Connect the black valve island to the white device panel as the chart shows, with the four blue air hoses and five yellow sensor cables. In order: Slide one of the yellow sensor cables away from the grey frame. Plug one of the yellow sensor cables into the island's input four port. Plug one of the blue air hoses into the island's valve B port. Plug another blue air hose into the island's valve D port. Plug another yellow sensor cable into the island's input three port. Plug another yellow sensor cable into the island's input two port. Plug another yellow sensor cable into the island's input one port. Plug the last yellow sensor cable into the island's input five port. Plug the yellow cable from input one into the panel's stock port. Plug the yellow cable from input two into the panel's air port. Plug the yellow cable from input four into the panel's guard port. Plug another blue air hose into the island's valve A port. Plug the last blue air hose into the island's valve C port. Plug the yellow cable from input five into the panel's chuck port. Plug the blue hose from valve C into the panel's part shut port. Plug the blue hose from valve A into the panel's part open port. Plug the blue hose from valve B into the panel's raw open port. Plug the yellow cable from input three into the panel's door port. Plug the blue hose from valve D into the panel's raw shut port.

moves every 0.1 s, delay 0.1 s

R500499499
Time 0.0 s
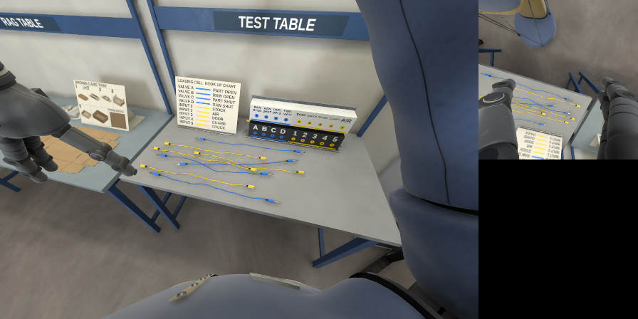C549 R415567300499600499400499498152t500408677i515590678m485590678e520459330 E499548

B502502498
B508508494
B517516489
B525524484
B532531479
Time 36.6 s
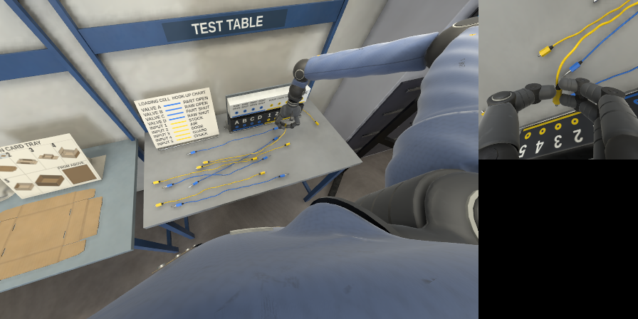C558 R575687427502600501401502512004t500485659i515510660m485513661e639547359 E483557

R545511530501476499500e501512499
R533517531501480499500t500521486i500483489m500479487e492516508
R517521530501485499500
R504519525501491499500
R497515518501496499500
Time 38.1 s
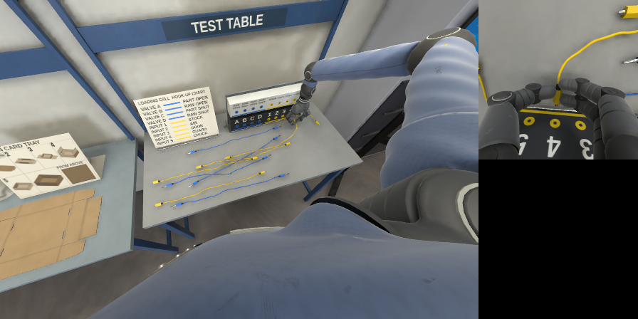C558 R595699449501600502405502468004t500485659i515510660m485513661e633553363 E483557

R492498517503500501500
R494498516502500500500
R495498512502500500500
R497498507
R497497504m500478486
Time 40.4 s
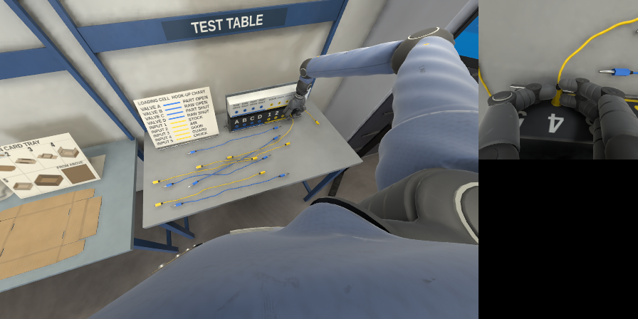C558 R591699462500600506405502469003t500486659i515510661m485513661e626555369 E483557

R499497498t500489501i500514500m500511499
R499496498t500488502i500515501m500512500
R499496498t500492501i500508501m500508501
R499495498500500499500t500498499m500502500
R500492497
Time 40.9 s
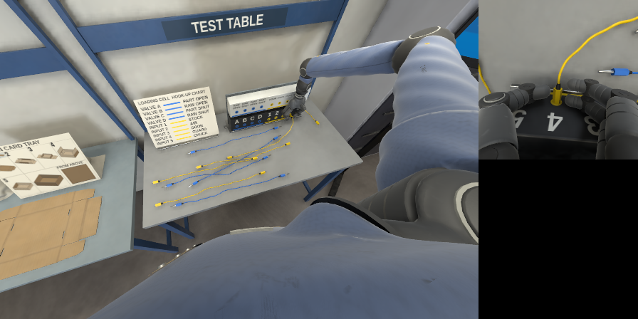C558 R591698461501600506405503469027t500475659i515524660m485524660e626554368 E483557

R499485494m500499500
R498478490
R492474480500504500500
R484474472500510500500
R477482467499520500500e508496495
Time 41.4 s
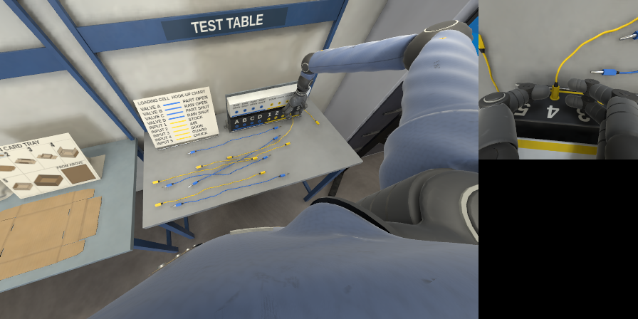C558 R589690457502600507404504471026t500475658i515524660m485523660e631550365 E483557

R473490467499528501500e503501499
R472497469498532501500e499506501
R475500472498534502500e499509501
R476501473499534502500e500513501
R477499473499534502500e500509500
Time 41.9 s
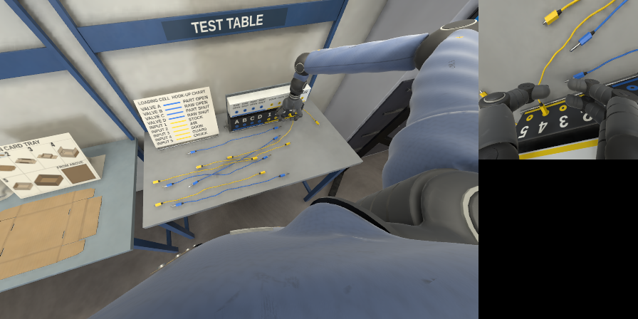C558 R576685440504600504402503522026t500475658i515524660m485523660e635549362 E483557

R475503471499533502500e498510501
R475504472499531501500e497512502
R477506474499526501500e498511501
R480508477500521501500e499511500
R485508482500513501500
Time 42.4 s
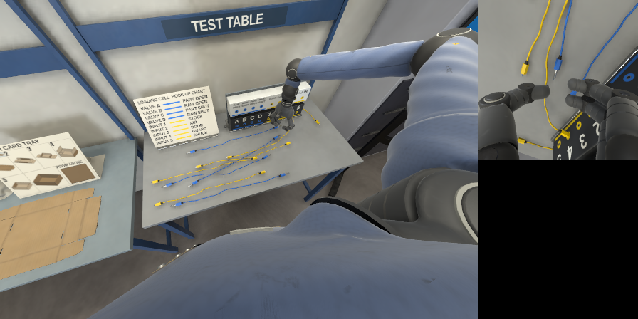C558 R564686427503600502428501570026t500475658i515524660m485523660e635554362 E483557

R489509485499506501500
R493506491
R497501496500501500500
R499499498
hold
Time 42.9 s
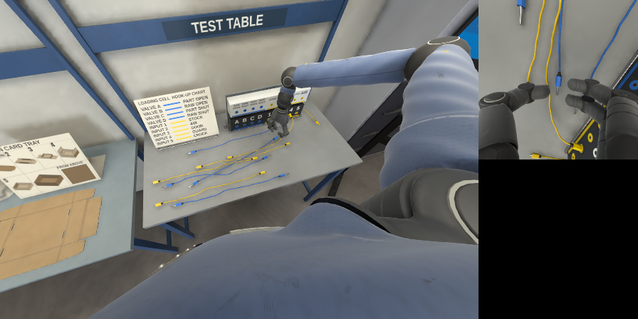C558 R558692420503600501441501581026t500475658i515524660m485523660e634558363 E483557

hold
R499503498500500501500
R499509498500501501500
R499514499500502501500
R498517499499502501500
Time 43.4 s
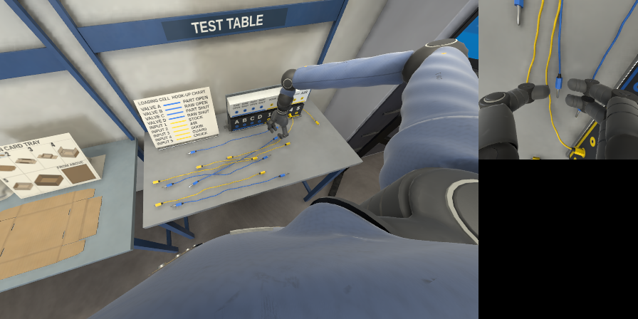C558 R558695420502600501443500582026t500475658i515524660m485523660e634559363 E483557

R498520498499502501500
R498521499e494510503
R499517498
R499512499
R500508498
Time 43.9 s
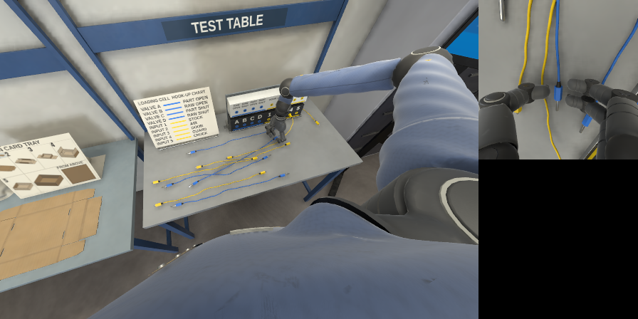C558 R558706420501600500445501583026t500475658i515524660m485523660e631564364 E483557

R500504498
hold
R499499499
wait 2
Rt500504500i500496500m500496500
R500498499t500505500i500495500m500495500
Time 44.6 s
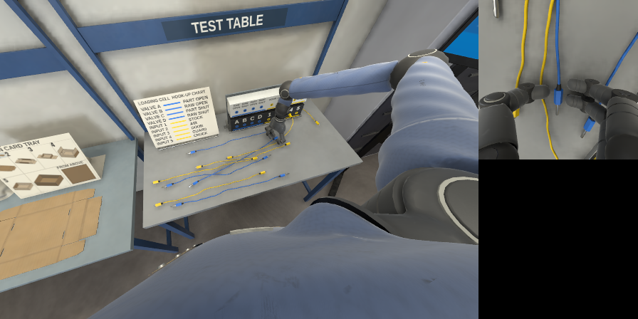C558 R558709420501600500444500583026t500475658i515524660m485523660e631566364 E483557

R500498500i500495500
R499498500501500499500t500503500i500495500m500495500
Rt500503500i500495500m500495500
Ri500495500m500495500
Rt500503500i500495500m500495500
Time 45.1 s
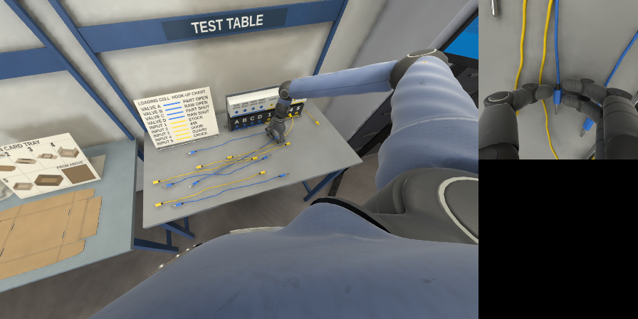C558 R558708420501600501444500583014t500480658i515517660m485517660e631566364 E483557

Rt500503500i500495500m500495500
Rt500504500i500495500m500495500
Rt500499500i500495500m500499500
Rt500500499i500499499
Rt500509495i500494496m500492496
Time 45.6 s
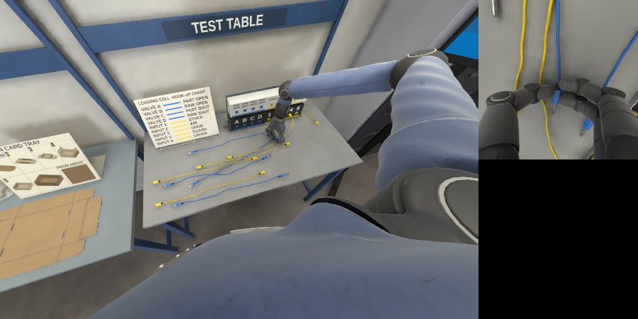C558 R558708420501600501444500583006t500483659i515510661m485512661e631566364 E483557

Rt500517489i500489492m500486492
R500497499t500522486i500485490m500482489
R500493499
R499487498500499500500t500522485i500483490m500480488
R499478498500495500500
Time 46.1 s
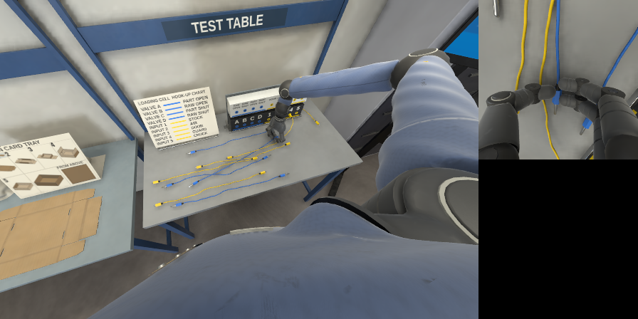C558 R558708420501600501444500583004t500484659i515509660m485512660e631565364 E483557

R498469499500491499500e504484499
R492461498500484499500e500481502
R485459496499477499500e498479503
R475465494499473499500e489483509
R465475493499471499500e480488514
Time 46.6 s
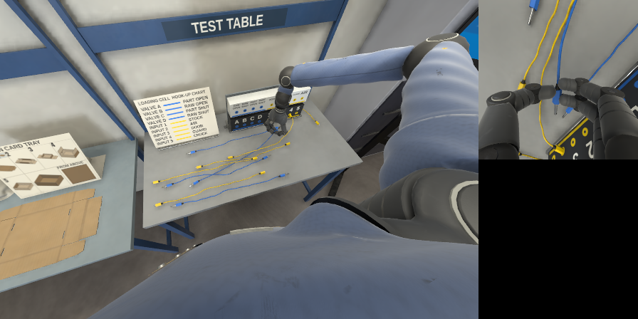C558 R554689419502600501423500563003t500485659i515509660m485512661e633556364 E483557

R459486492499470499500e475492517
R458495492500469499500e471496518
R458502491500469499500t500522484i500482488m500479488e469502518
R457504494500470500500e467500518
R458513498499471500500e462505519
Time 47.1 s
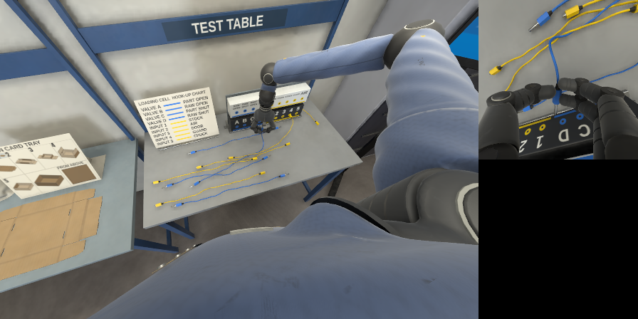C558 R534685416502600502401502516003t500485659i515509660m485512661e619552373 E483557

R459515505500473500500
R468519511500478500500
R479521515500484500500
R488517516501492500500
R494512512501497500500
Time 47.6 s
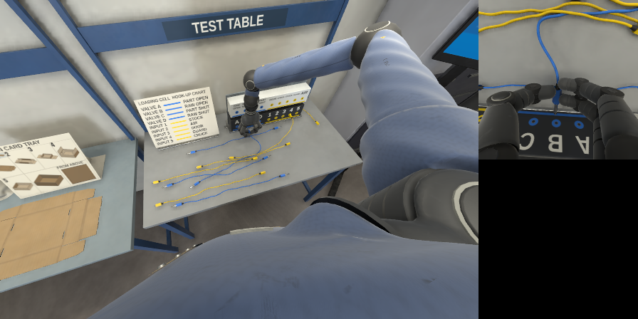C558 R515696421502600501405502469003t500485659i515509660m485512661e600555381 E483557

R498506506
R498501502
hold
hold
hold
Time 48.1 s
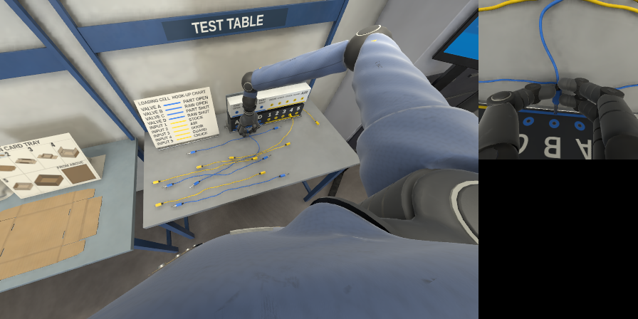C558 R514699424502600502405502468003t500485659i515509660m485512661e596558382 E483557

hold
hold
R500498499
hold
R500498499
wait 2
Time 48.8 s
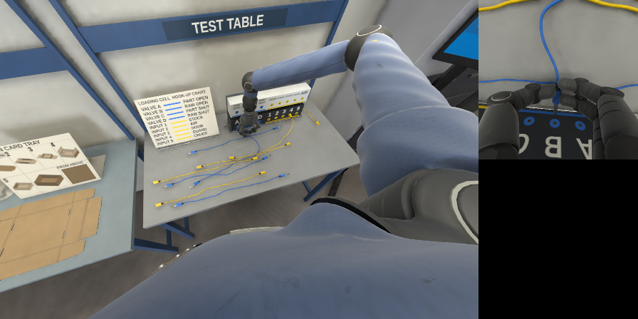C558 R514699424502600502405502468003t500485659i515509660m485512661e597558382 E483557

R498498502501500500500
R497498505502501501500
R496498507
R497498507501501500500
R497498505501501500500
R498499504e495499502
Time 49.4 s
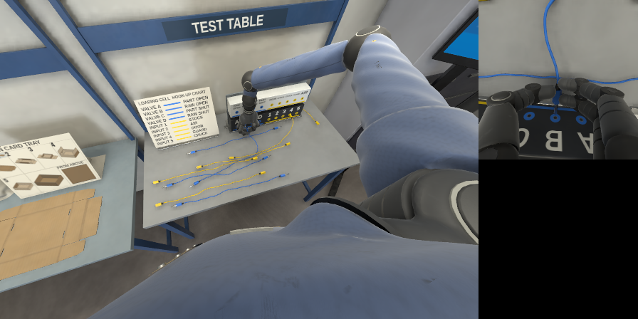C558 R513699428501600504405502469003t500485659i515509660m485512661e596558383 E483557

R498499504e494499502
R497497504
R498498503
R498499503
hold
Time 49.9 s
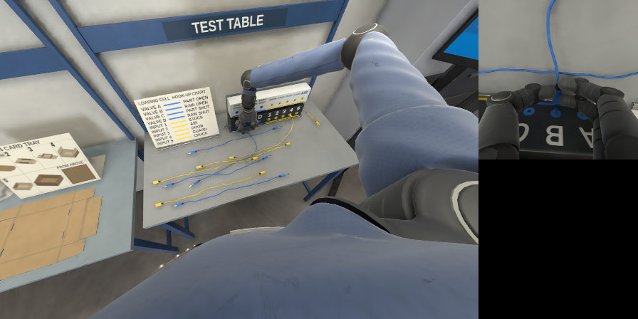C558 R512699430501600504405502470003t500485659i515509660m485512661e594557383 E483557

hold
hold
R498498503
R497498507
R496498509
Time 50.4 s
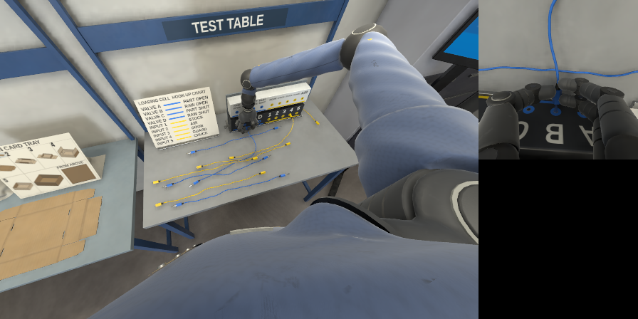C558 R512699431501600504405502469003t500485659i515509660m485512661e593558383 E483557

R496497510
R497498510
R496497512
R495497514502500501500
R495498513
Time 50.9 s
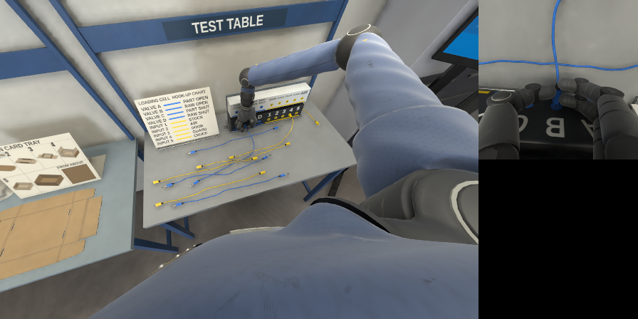C558 R511699435501600504405502469003t500485659i515509660m485512661e590558385 E483557

R497497509502500500500
R497497508
R498497505
R498497503
R499497501
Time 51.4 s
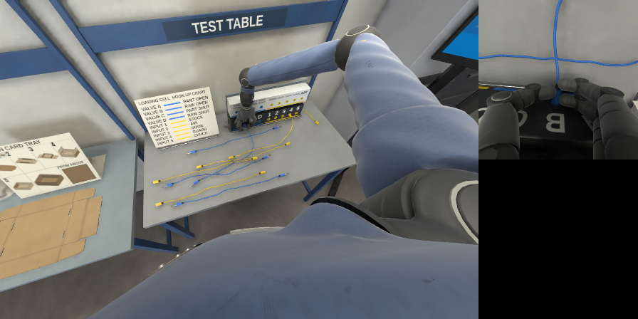C558 R510699438500600506405502469003t500485659i515509660m485512661e590559385 E483557

R499497500
hold
hold
R499497499t500520486i500485490m500482489
R500497498t500509493i500496495m500493494
Rt500496499i500510499m500507498
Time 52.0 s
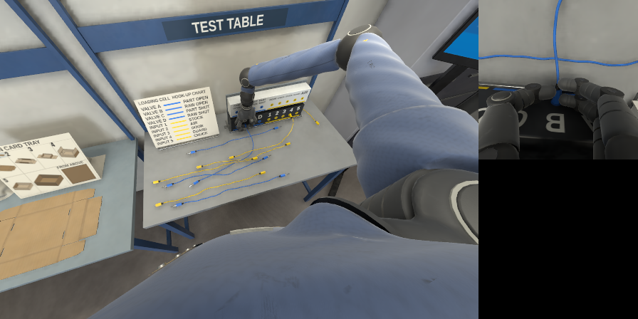C558 R510699437500600506405502469003t500485659i515509660m485512661e591558384 E483557

R500497497500501499500t500490501i500515500m500511499
R499496497t500488502i500516501m500512500
R499496498501500499500t500492501i500509501m500508501
R499495499t500498499i500503500m500503500
R499493499
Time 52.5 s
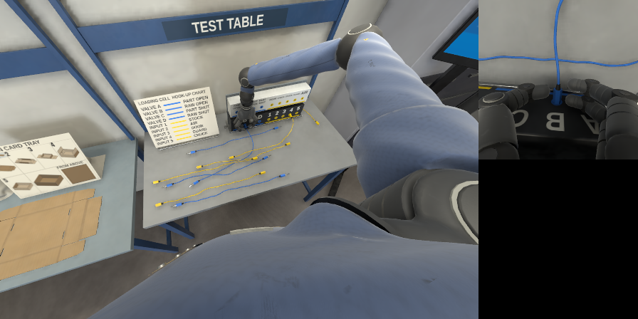C558 R510698436502600507405504470028t500474659i515524660m485524660e591558384 E483557

R501487497i500499500
R504480494e506488499
R512475493
R523473495
R537481500498500500500
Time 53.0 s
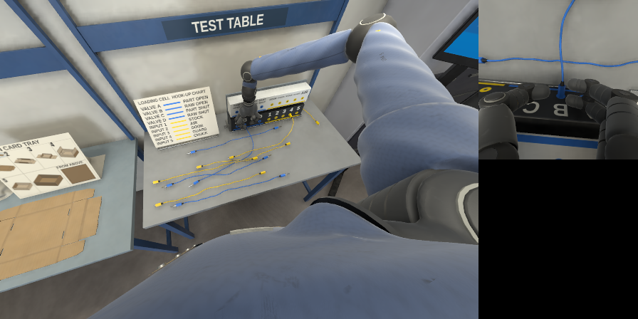C558 R514688435502600507405504470026t500475658i515524660m485524660e595552383 E483557

R547492506
R550503509498501501500e531503487
R548510508498501502500e528505488
R539515505498500501500e518508492
R529517503499500500500e511510494
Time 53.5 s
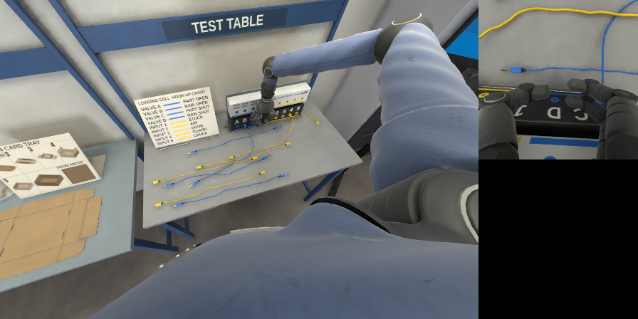C558 R539689438500600504404501470026t500475658i515524660m485524660e612550376 E483557

R517514501
R511511500
R506506499500500500500
R503502499
hold
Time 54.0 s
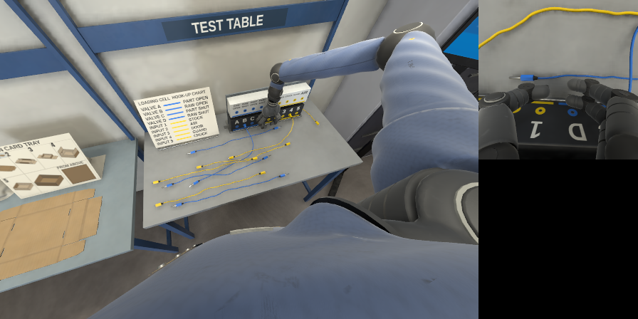C558 R547696439499600502405500470026t500475658i515524660m485524660e616554374 E483557

hold
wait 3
R498498498
hold
hold
hold
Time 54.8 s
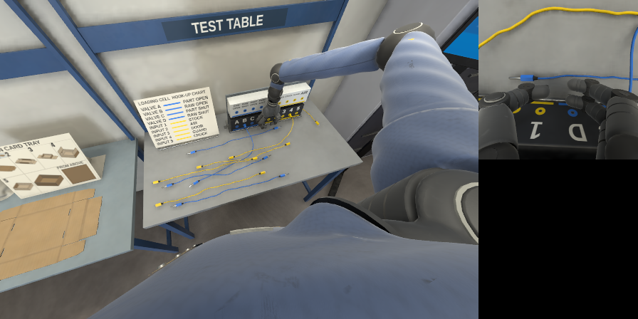C558 R547696439499600503405500470026t500475658i515524660m485524660e616554374 E483557

R499502497
R498506496
R498510494
R498513494
R499516494
R499517496
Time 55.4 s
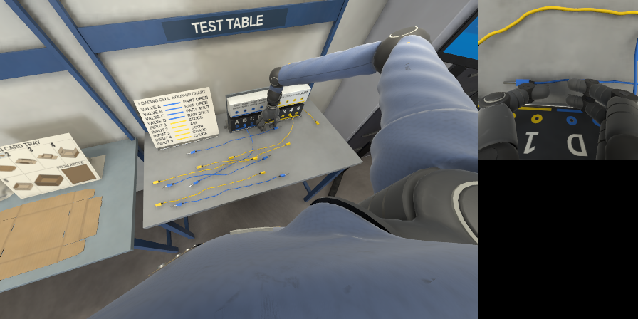C558 R546701437499600502405500470026t500475658i515524660m485524660e616557374 E483557

R499514498
R499510498
R499506498e497504501
R499502498e496502502
R500500497
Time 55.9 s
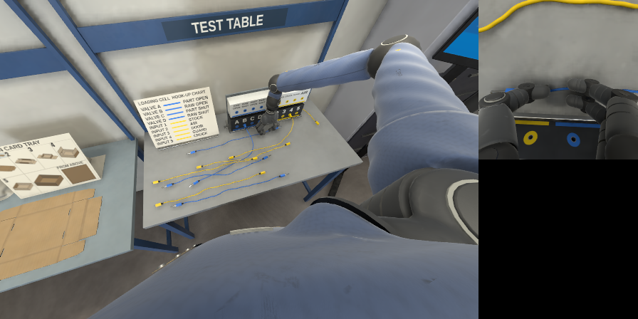C558 R546708437499600503404500470026t500475658i515524660m485524660e614561375 E483557

R500499496
R502499492
R502498489
R504499486
R505499483t500500501
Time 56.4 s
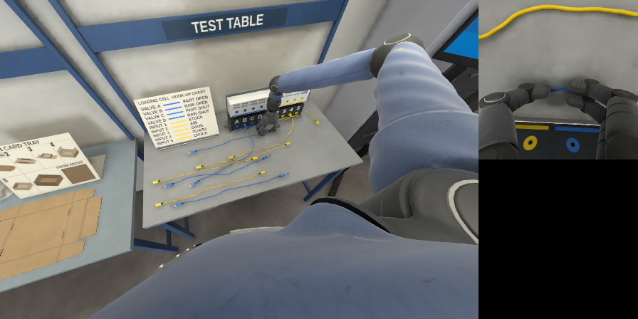C558 R547709434500600503405500470026t500475658i515524660m485524660e616560374 E483557

R505498482
R504498482
R504498484
R503498487e505500497
R502499490e502499499
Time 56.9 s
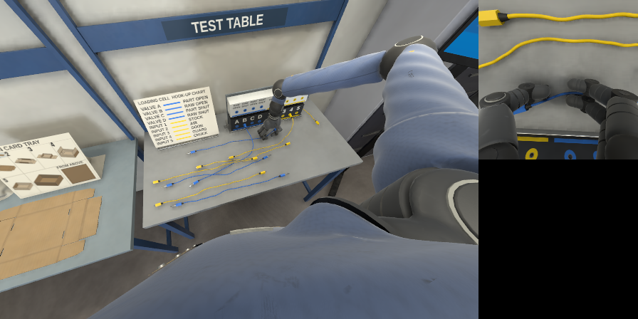C558 R550709425500600503405500470026t500475659i515524660m485524660e622560370 E483557

R501499492
hold
Rm500500501
hold
hold
hold
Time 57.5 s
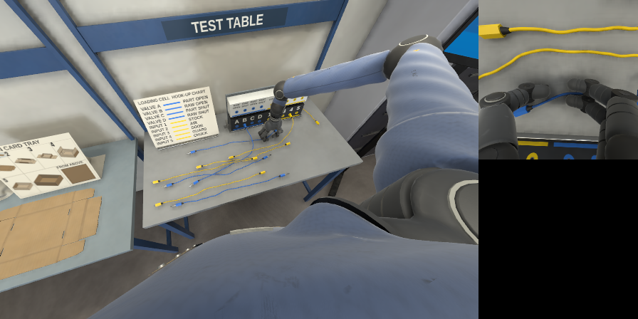C558 R550709423499600503405500470026t500475659i515524660m485524660e624559370 E483557

R500493499500506500500
R500487499500512500500
R501483500500517500500
R502482501500522500500
R504482503500527500500e505498497
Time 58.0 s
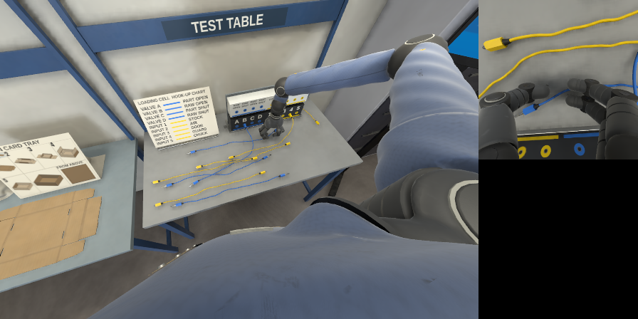C558 R551703423500600503400500490026t500475659i515524660m485524660e626559368 E483557

R506483505500530500500e502498499
R508484508500531500500
R510486509500531500500
R512489509499531499500
R512490510500530500500
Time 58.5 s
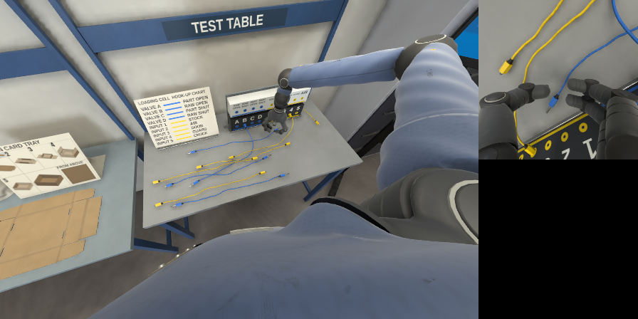C558 R556696427501600503412500547026t500475659i515524660m485524660e629558366 E483557

R511491510500526500500e500501500
R512492510500520500500
R510493510500513499500
R510495507500507499500
R505495505
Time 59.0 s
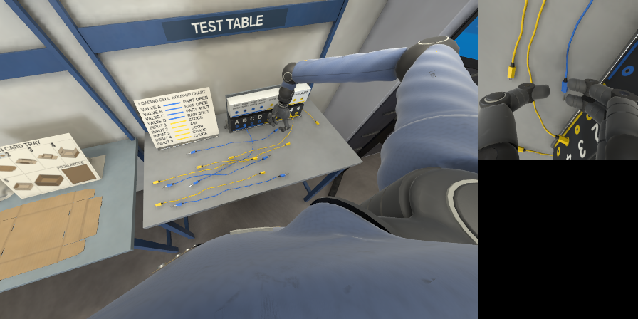C558 R562693433502600501436501577026t500475659i515524660m485524660e630559365 E483557

R503497502
hold
hold
hold
R498502501
R497508503500500501500
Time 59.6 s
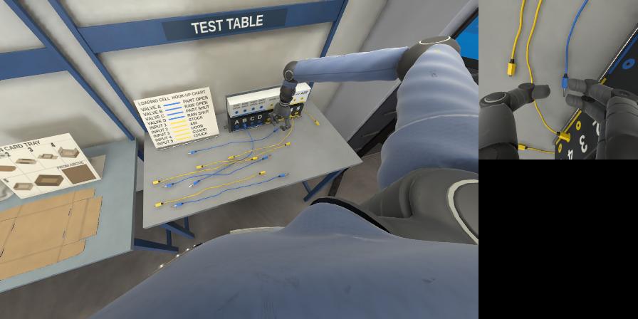C558 R564693434503600501437501577026t500475659i515524660m485524660e631558365 E483557

R495513504
R495517505499500501500
R495520505
R496521504500500501500e488512506
R498518501
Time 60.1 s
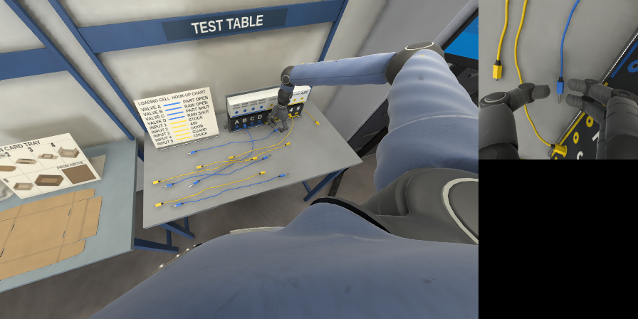C558 R561701437501600500437501577026t500475659i515524660m485524660e626563368 E483557

R499513499
R499507499
R499503499
R499501498
hold
